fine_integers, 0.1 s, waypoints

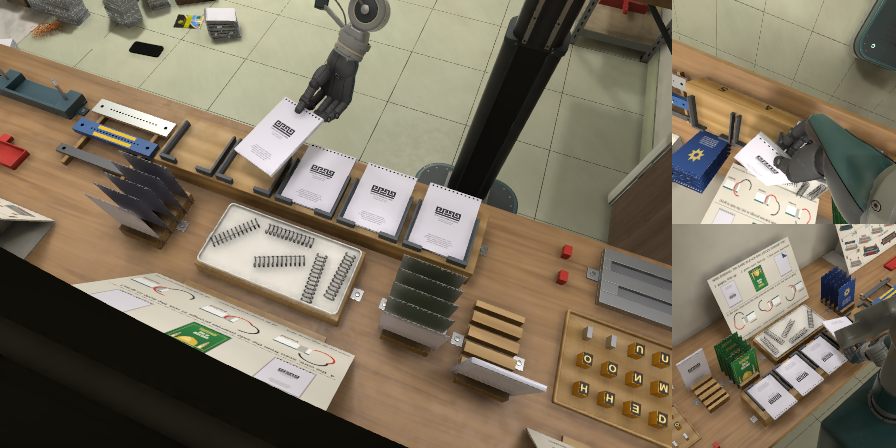R 389 -409 161, 91 -34 -22, -23 2 -97, 1, tips 17 40 124, 21 57 126, 3 55 124, -12 53 121, -27 52 109. Base. Camera 949 -110 817, -46 -18 -87, -38 93 1
38887,-40893,16126,-12123,16353,-13657,99,1671,3989,12376,2103,5700,12571,344,5477,12447,-1222,5258,12094,-2689,5176,10856,0,0,0

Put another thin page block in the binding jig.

38169,-45393,12857,-12632,13346,-13036,0,1822,7926,10064,1902,2958,11153,458,4383,11877,-1191,4892,11915,-2690,5162,10851,34,6,1
